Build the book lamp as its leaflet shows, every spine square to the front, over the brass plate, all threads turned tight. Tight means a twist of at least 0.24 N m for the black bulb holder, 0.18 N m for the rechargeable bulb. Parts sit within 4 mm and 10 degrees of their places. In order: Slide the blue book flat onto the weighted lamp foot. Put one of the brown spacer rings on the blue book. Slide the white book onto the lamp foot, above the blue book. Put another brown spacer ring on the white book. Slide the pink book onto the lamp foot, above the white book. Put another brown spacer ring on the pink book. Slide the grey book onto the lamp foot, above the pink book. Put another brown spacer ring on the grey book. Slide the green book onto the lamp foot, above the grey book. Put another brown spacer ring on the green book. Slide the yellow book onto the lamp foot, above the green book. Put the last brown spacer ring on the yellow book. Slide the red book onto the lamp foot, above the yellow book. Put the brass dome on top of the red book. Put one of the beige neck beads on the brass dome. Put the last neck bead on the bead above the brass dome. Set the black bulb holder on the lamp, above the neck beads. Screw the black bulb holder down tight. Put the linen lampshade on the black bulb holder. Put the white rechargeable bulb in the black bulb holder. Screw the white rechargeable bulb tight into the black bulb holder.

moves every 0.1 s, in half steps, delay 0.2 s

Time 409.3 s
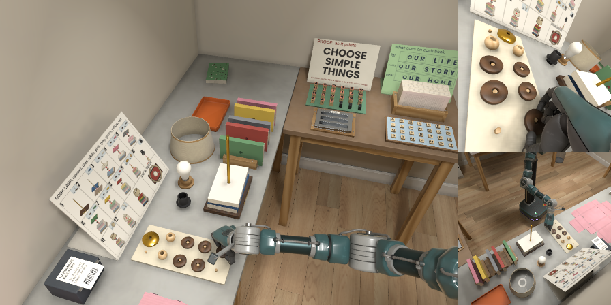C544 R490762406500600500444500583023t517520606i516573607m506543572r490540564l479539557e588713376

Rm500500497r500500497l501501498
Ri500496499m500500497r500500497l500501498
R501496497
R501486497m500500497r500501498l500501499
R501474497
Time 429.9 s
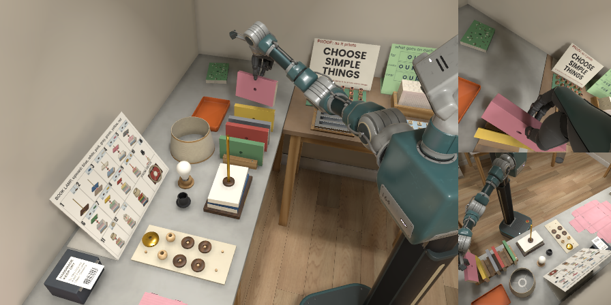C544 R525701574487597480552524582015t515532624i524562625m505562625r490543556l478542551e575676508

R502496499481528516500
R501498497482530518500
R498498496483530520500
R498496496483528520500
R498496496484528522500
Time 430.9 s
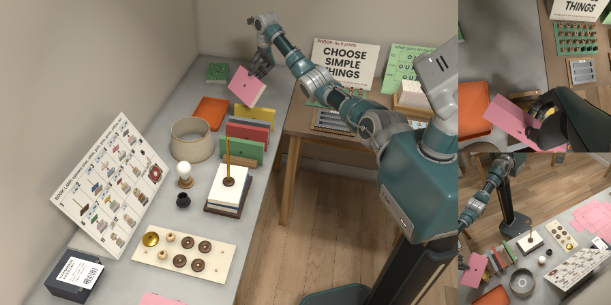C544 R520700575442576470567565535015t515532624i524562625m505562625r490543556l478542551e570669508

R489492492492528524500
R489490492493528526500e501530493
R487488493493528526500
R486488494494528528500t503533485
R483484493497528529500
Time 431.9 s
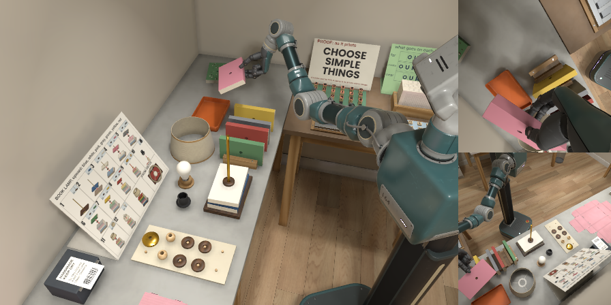C544 R509693575407536504536593498015t515532624i524562625m505562625r490543556l478542551e565688500

R473450496505526531500
R471440497506522530500
R471438497508518529500
R477454498505510524500
R485474501505502518500
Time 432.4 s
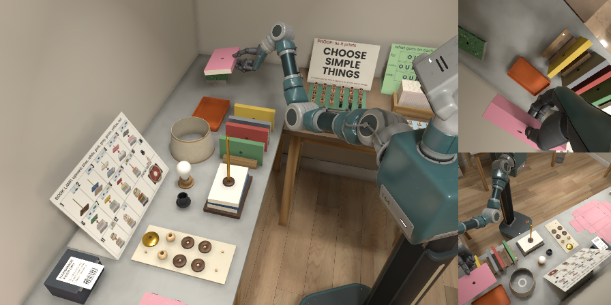C544 R502681575404514524513599497015t514532624i524562625m505562625r490543556l478542551e559692494

R494488501503498510500
hold
hold
hold
R504498498501500502500
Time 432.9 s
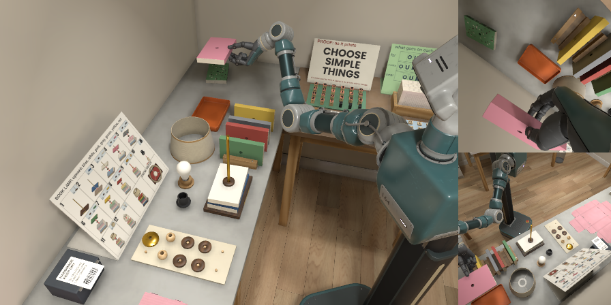C544 R497674576404501528501600499015t514532624i524562625m505562625r490543556l478542551e556692493

hold
B501505500
B502513500
B504523500
B505532500
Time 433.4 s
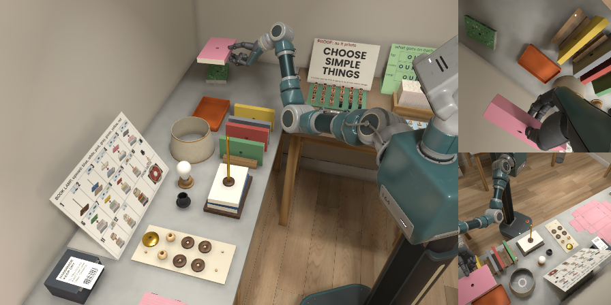C544 R498675574404500528500600499015t514532624i524562625m505562625r490543556l478542551e556693490

B506541500
B507549500
B509555501
B510560501
B510565500
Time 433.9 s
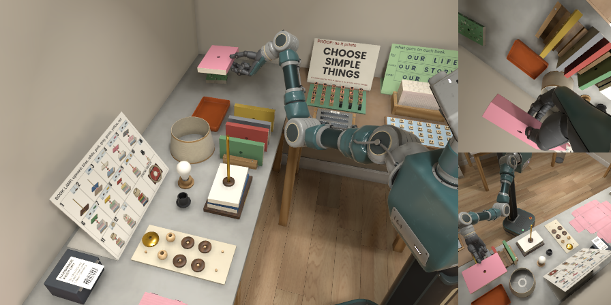C544 R500674551404500528500600500015t514532624i524562625m505562625r490543556l478542551e558693468

Ri497482494m501484493 B511568500
B511570500
B511571500
Rt503532485i497483493m498485493 B511571500
Rt503530487i497484494m498486494 B511569500
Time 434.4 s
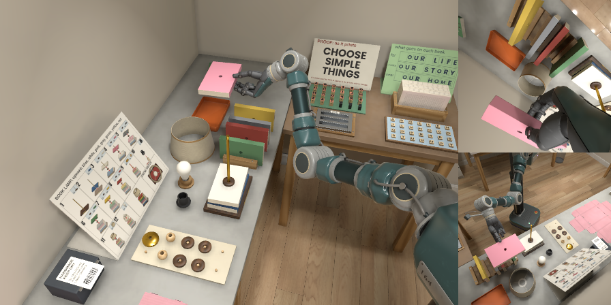C544 R502674515404500528500600500015t514532624i524561625m507562625r490543556l478542551e561693432

Rt504529488i497485494 B510566501
B510562501
Rt504528488i498486494 B509556500
Rm500487494 B508549500
B506542500
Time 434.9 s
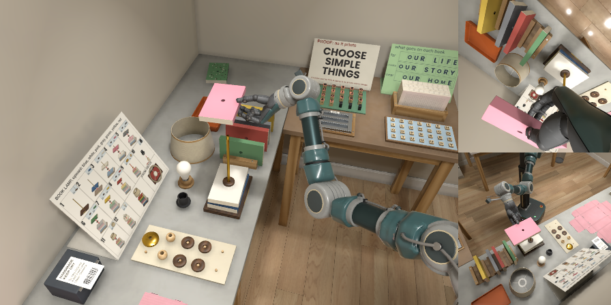C544 R505674481404500528500600500015t514532624i523561625m506562625r490543556l478542551e563692398

Rt505531486i497485494m499486493 B505534500
B504525500
Rt505533485i498484494m498485493 B503516500
Rt505533485i498483494
Rm499484493
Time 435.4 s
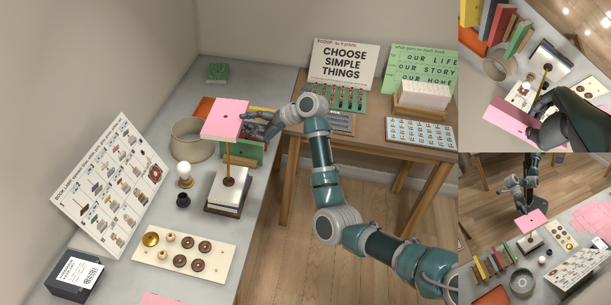C544 R506674464404500528500600500015t514532624i523561625m506562625r490543556l478542551e565692382

Ri497483493
hold
hold
hold
hold
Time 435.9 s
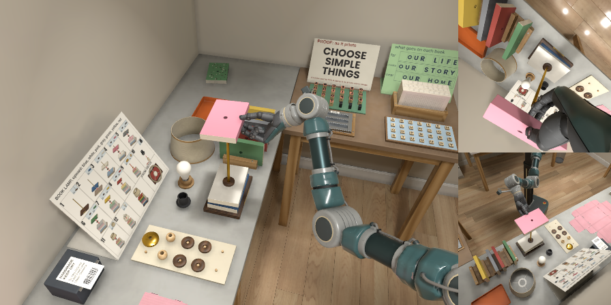C544 R506674465404500528500600500015t514532624i522562625m506562625r490543556l478542551e565693382

hold
hold
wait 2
R507514496501502506500
R512532496499502512500
R512546494498502514500
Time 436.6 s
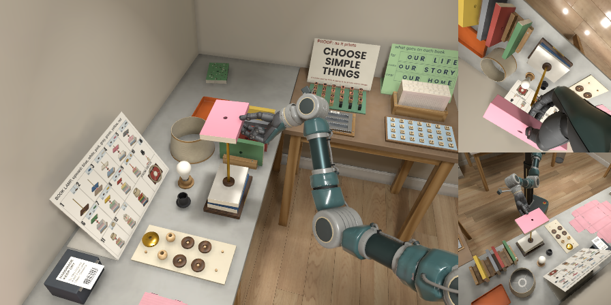C544 R506674464404500528500600500015t514532624i522562625m506562625r490543556l478542551e565694381

R515546495500502513500
R515542495500504513500
R511530495499504512500
R504518496
R498510496501500502500
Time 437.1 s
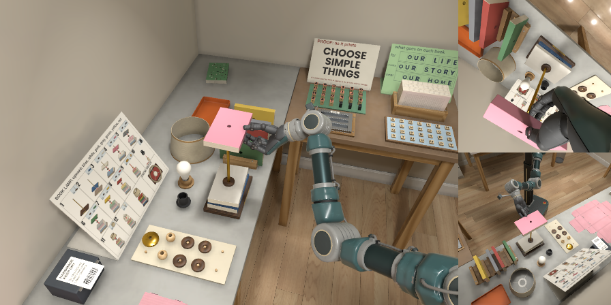C544 R509685464405489530488599499015t514532624i522562625m506562625r490543556l478542551e564702374

R495506498
R495504498
R496500497
R498500496
R501500497500500496500
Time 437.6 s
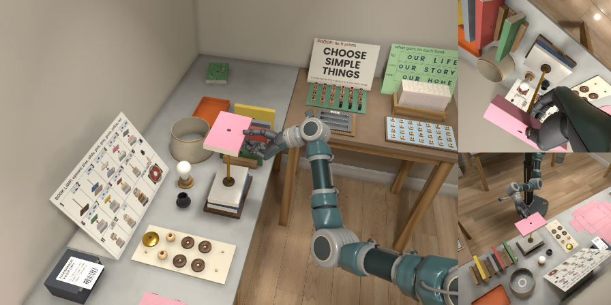C544 R508688464406488531487599499015t514532624i522562625m506562625r490543556l478542551e563703373

R504502498502500490500
hold
hold
hold
R504500498500500500500t502518494i500491497m500492497
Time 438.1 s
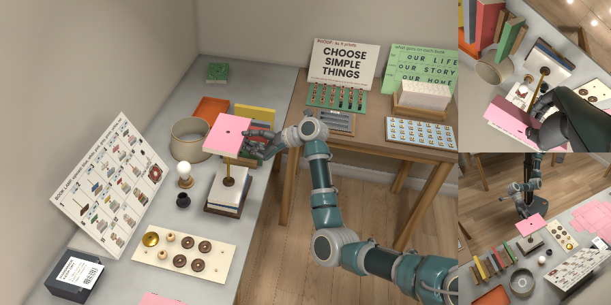C544 R508689463405492530492600500015t514532624i522562625m506562625r490543556l478542551e564703373

R504502498t500501500i500499500m500499500
R503502496500500496500t500499500i500501500m500501500
R501504497498500492500t500499500i499502500m500502500
R499506498498500487500t500499500i499502500m500502500
R497514499498500483500t500498500i499502500m500502500
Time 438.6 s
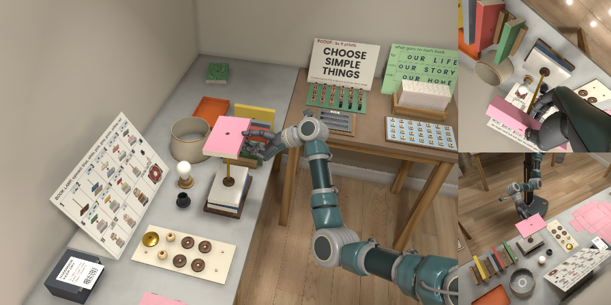C544 R508690463405494530493600500019t514529625i522563625m506563625r490543556l478542551e564703373

R497530499499500485500t501492500i501509500m500509500r500499504l500499502
R497550499499500489500t501489500i502514500m500514500l501497503
R499570498497500490500t501492500i502513500m500512500r500498507l501498505e515518495
R500578500497500490500m500507500l500499503
R500584500497500490500i501500500m501501500r500501503l500500502
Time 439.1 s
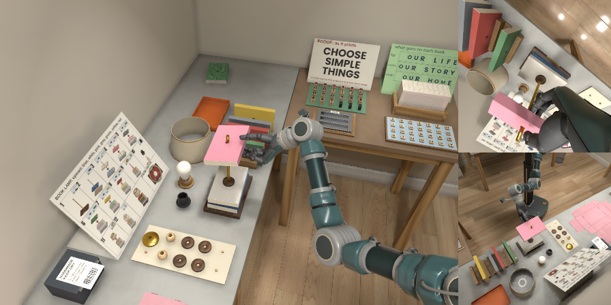C544 R507698464405506530506600498037t515522625i522574625m506574625r490542559l478540553e565703374

R499586498497500490500i500497500m501499500r500500502l500500502
R499578498498500492500i500495500m500497500r500500502
R501570497498500492500i500495500m500495500l501500502
R502556499m500495500r500499501
R502544499498500496500m500495500
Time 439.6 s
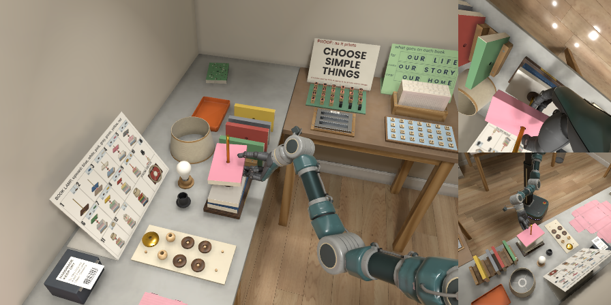C544 R506722464406515530515599496046t515518625i524579626m506580625r490541565l478539558e569708371

R504534498i500498500l500500501
R503528496
R503516496
Rm500500499
Rm500501500
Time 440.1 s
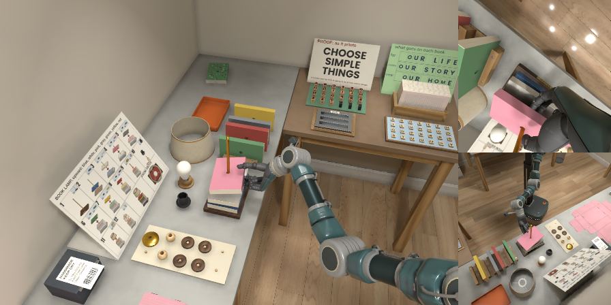C544 R506733464406518529517598495042t515518625i524576626m507575626r490540566l479539560e570710370

hold
Ri499500499
hold
hold
R502496499
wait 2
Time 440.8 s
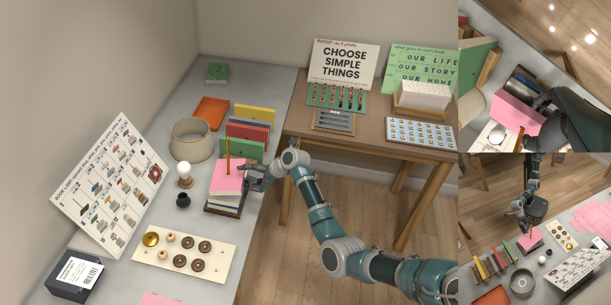C544 R506733464406518529517598495043t515518625i523577625m507576626r490540566l479539560e570710371

Rm500499500
Ri501498501
R502498495
R502498490
R502498490
R504498491
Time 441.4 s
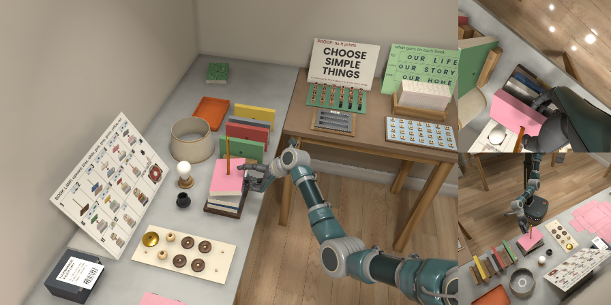C544 R506733463406518529517598495043t515518625i524577626m507576626r490540566l479539560e570710370

R509502491
R512508489
R519510488i499499499
R523508488
R535498485
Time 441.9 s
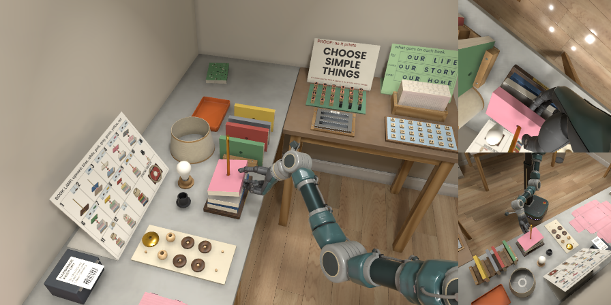C544 R508734461406518529517598495042t515518625i524576626m507575626r490540566l479539560e570712368

R548484476e524524486
R548474476505494497500
R534470483513482491500
R518466491520472486500
R509464491521470483500
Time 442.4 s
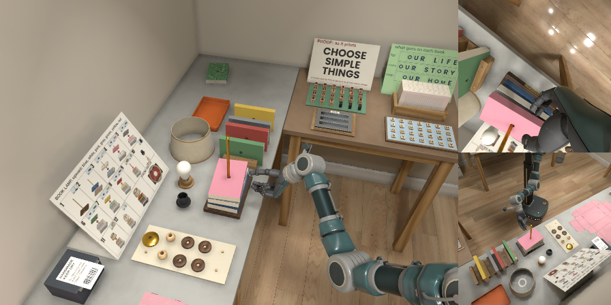C544 R518731457405519525520598500042t515518625i523575625m507575626r490540566l479539560e576717365

R503462487521470483500
R496462484521470485500
R489462483521470485500
R483462479521470485500
R476464479521470485500
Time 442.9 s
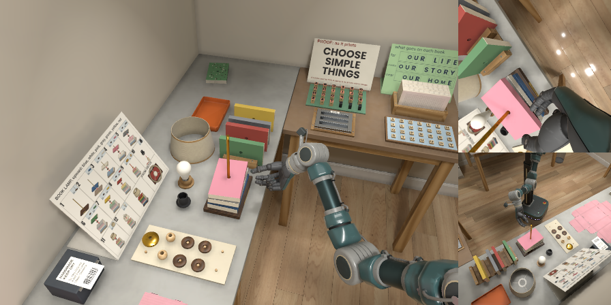C544 R518723453405529506530593523042t515518625i523575625m507575626r490540566l479539560e580716370

R472466476521470485500
R469468473521470483500
R465470471521470483500
R460474469521470485500
R457476468521470485500
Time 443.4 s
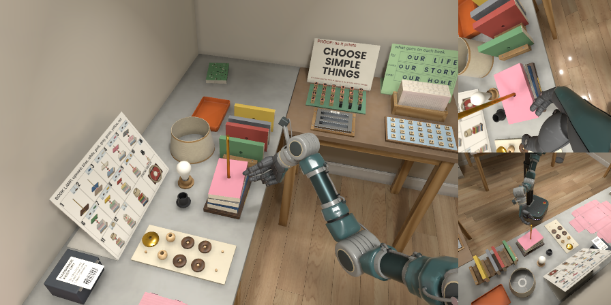C544 R510714446412545486533580550042t515518625i523575625m507575626r490540566l479539560e581711375

R456482466520472486500
R456486466518474487500
R460492469514476488500
R469494475513482491500
R483496484509488495500
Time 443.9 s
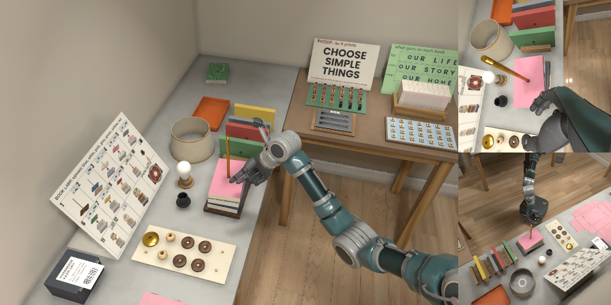C544 R500711439423559476528566569042t515518625i523575625m507575626r490540566l479539560e579708378

R494496492
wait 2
R504498498
Rt500497500i500504501m499496498
Rt500488501i498514502m498482487
Rt500478500i495524500m499470468
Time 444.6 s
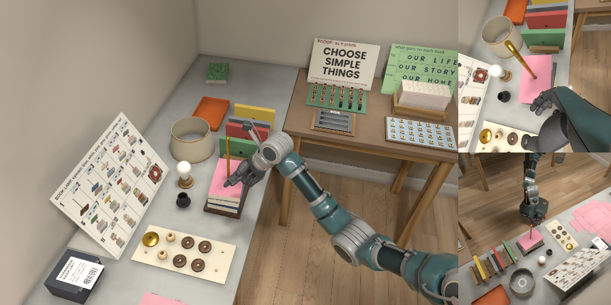C544 R496711436427562473525562574042t515518625i523576625m507575625r490540566l479539560e578706379

Rt500476498i494522498m501476459
Rt500482497i494515497m501489466
Rm501498486
Rm500499494
Rm500500497
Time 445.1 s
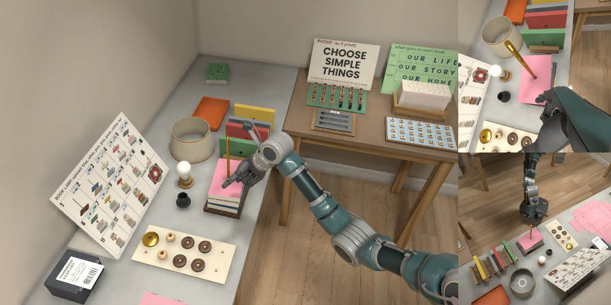C544 R496711436426562473525562574069t515490623i516605624m506543578r490540566l479539560e578706379

hold
hold
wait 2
R490498489504494496500t500508502i500498501e502490508
R478498480510488493500t500514502i500492502
R465502471513480491500t500515499i500488501
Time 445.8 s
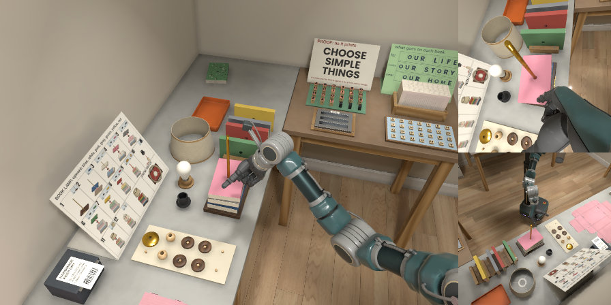C544 R496711436427562473525562575071t515488623i515605624m506543574r490540566l479539560e578706379

R456506462516476487500t500512494i500488498
R450510458520474486500t500511488i500490493
R449514456520472486500t501510486i500489486
R448520455520472486500t501507495i500493495
R450524454520472486500t500509499i501488494m500500498r500501498l500500498
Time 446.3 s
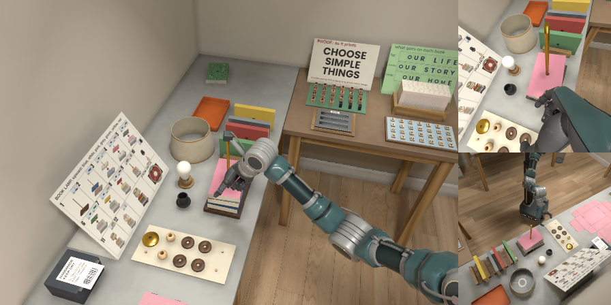C544 R485713427440574470515548586038t515511615i515586621m506543574r490540566l479539560e575702380

R450528454520472486500t498500497i500498493m500501500r500501500l501500500
R452532453520472486500t499498496i500501493r500500501
R454536454520472486500t501497497m500500501l500500501
R456540453520472486500
R457540455521472487500
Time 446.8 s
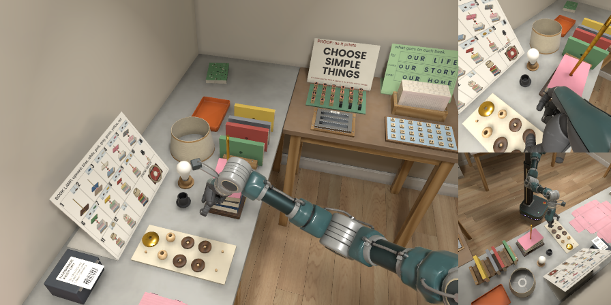C544 R472721416459587471497531595030t515516608i516578608m506544574r490540566l479539560e567699378

R460542455520472486500
R464544460520472486500
R467546461520472486500
R470544463521472487500
R474542466521472487500
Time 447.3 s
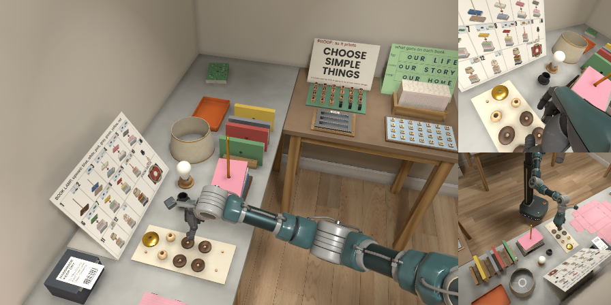C544 R462733405478595479475515596031t516515608i516579608m506544574r490540566l478539560e559699373

R481538471520472486500
R486534476520474486500
R489526483517476489500
R495520489513480491500
R499510494510486493500
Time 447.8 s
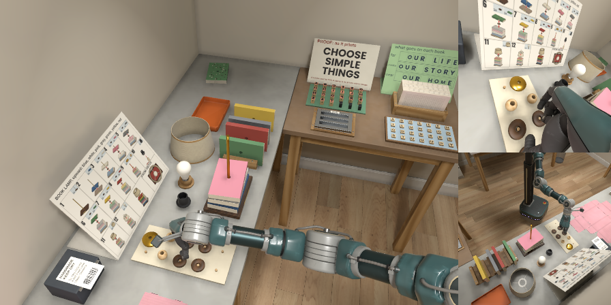C544 R456744398495600493453504588031t516515608i516579608m506544574r490540566l478539560e554699367

R502504495506490495500
R503502496
R504500498502498499500
hold
hold
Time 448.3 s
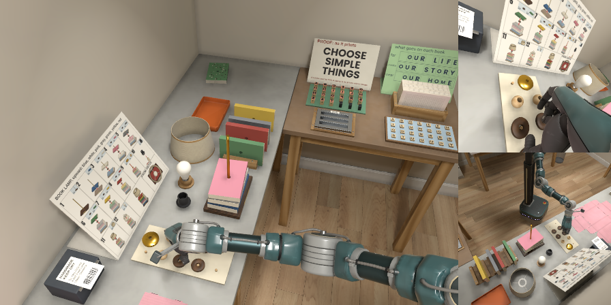C544 R455747397500600499444501583031t516515608i516579608m506544574r490540566l478539560e553699367

R503518496
R504538496
R504546496
R504538498
R504534498
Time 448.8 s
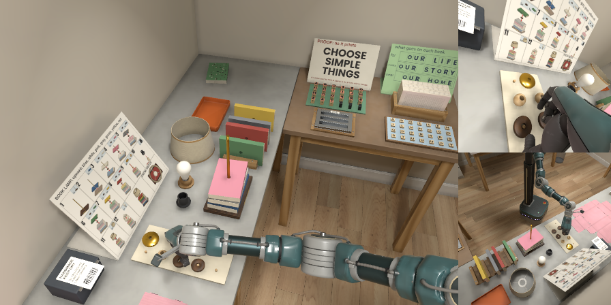C544 R456752397501600499444501583031t516515608i516579608m506544574r490540566l478539560e553701365

R503530496
R504528498
R504524498
R504514498
hold
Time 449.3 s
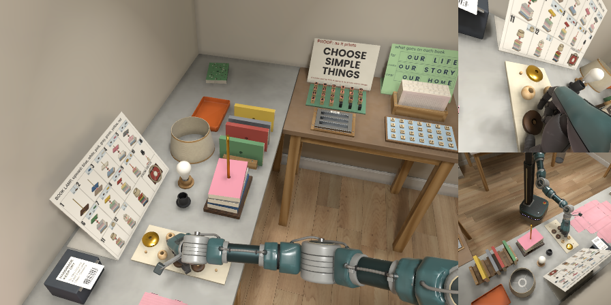C544 R456761397501600500444501583031t516515608i516579608m506544574r490540566l478539560e552702362

Rt500499500
hold
Rt500502499i500497500
Rt501504499i501495500
hold
Rt501505500i501495500
Ri500497500
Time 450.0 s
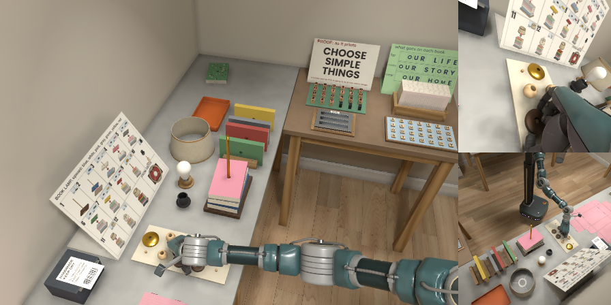C544 R456762397500600500444500583026t516518607i516576608m506544574r490540566l478539560e552702362

Rt499500500i500499500
Rt499502499i500496499m500500497r500500498l501501498
Rr500500497
Rt501504499i501495499m500500497r500500497l501500497
Rm500500497r500500497l500500498
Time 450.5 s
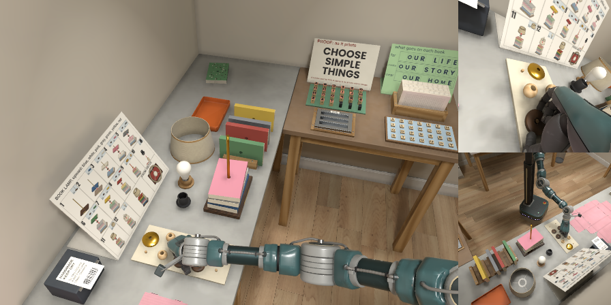C544 R456762397500600500444500583024t516519607i516574608m506544573r490540565l479539559e552702362

Rm500500497r500500497l500500498
Rm500500497r500500497l500500498
Rm500500497r500500497l500501498
R503496496
R503486496m500500497r500501498l500501498
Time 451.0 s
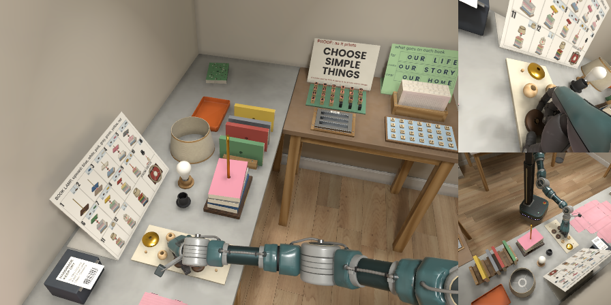C544 R456762397500600500444501583024t516520606i517573607m506544568r490540561l479540555e552702362

R504472498
R504452498
R504436500500496500500m500501499r500501499
R512414501500484500500e523480542
R522398500500470500500
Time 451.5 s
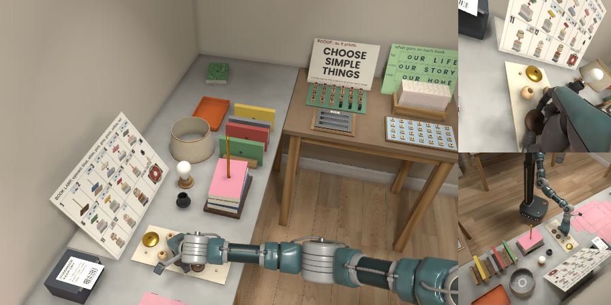C544 R456756397500600500444500583024t517520606i517573608m506544564r490541558l478541553e554701365

R534390501500464500500
R538388501500464500500
R541390502500466500500
R544392503500466500500
R547394503499466498500
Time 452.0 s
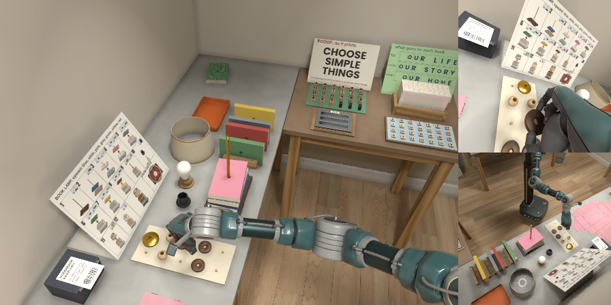C544 R462730398500600500425500566024t517520606i517573608m506545564r490542558l478541553e565694381

R549394504499468498500
R549394504499470498500
R551394503499470498500
R552398505498470501500
R550408506498470501500
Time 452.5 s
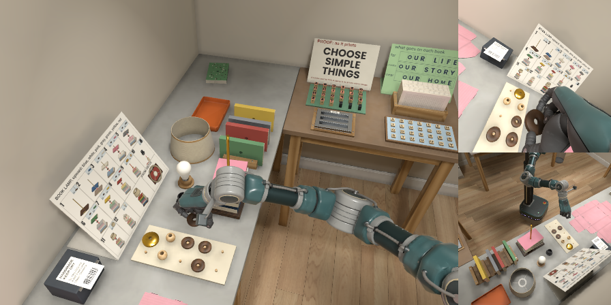C544 R474703399500600500409500542024t517520606i517573608m506545564r490542558l478541553e575682392

R543432505500474500500
R531456504499480498500
R519480502499488498500
hold
hold
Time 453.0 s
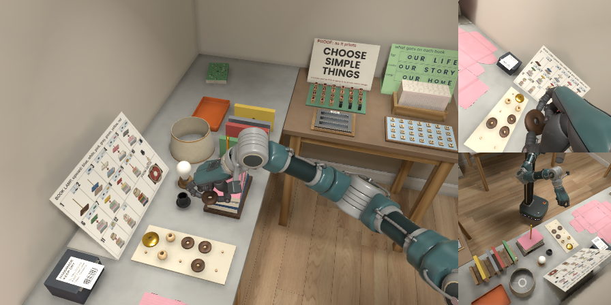C544 R484685401500600500402500521024t517520606i517573608m506545564r490542558l478541553e578678395

hold
hold
hold
R504500498
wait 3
B499499500
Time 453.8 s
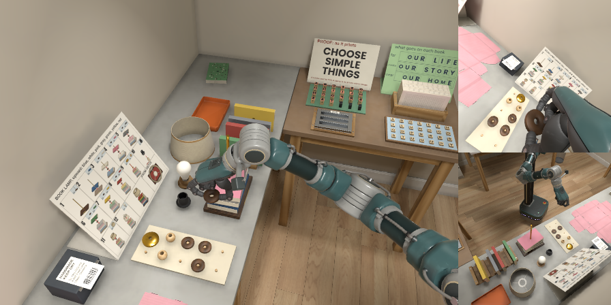C544 R484685401500600500402500520024t517520606i517573608m506545564r490542558l478541553e579679395

B497496502
B493491504
B489485506
B485480507
B481475509
B478471510
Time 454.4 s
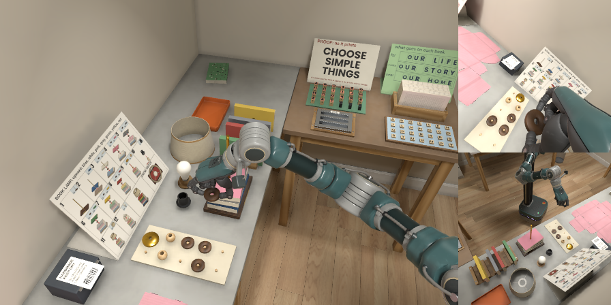C544 R485685404500600500402500519024t517520606i517573608m506545564r490542558l478541553e580679400

B475467512
B473464513
B471460515
B469458516
B466455517
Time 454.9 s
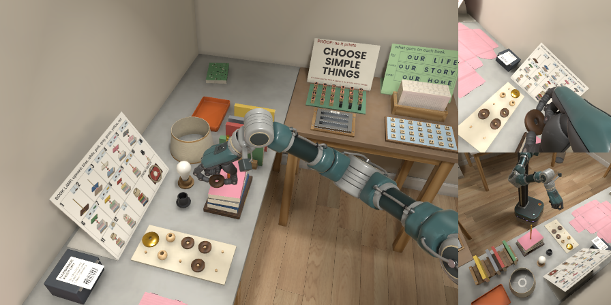C544 R488685417500600500401500514024t517520606i517573608m506545564r490542558l478541553e583679418

B465453517
B464451518
B464451518
B463451519
B464451518
